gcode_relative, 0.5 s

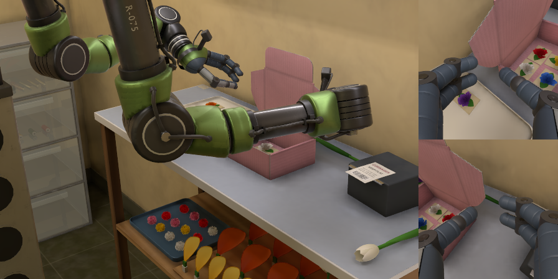R 578 -173 161, 74 51 -43, 57 -82 1, 26, tips 0 -22 146, 12 21 146, -12 21 146. L 585 167 160, 64 -58 -50, -75 -62 -24, 25, tips 0 22 146, 12 -21 146, -12 -21 146. Base. Camera -326 -1044 651, 52 76 -40, 81 -58 -4

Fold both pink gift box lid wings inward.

T1 G91 G1 X11.8 Y5.4 Z1.8 A0.2 B0.2 C0.3 S26.2
T2 G91 G1 X10.0 Y12.3 Z4.0 A-8.4 B4.4 C8.1 S25.3
